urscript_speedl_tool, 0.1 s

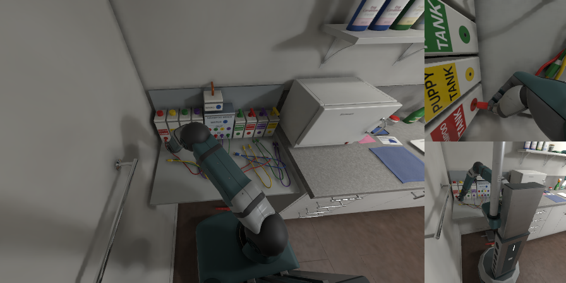R -317 759 635, -72 20 67, 24 97 -4, 0, tips 13 41 124, 17 49 125, 6 44 69. Base. Head -10 49. Camera 1661, 0 76 65, 100 0 0

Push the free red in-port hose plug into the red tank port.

speedl(in_tool([-0.013, -0.005, 0.013, 0.00, 0.00, 0.00]), a=5)
rq_move(254)
set_thumb([0.000, 0.000, 0.000])
set_index([0.008, -0.010, 0.005])
set_middle([0.000, 0.000, 0.000])
set_base([0.000, 0.000, 0.00])
set_head([0.00, 0.00])
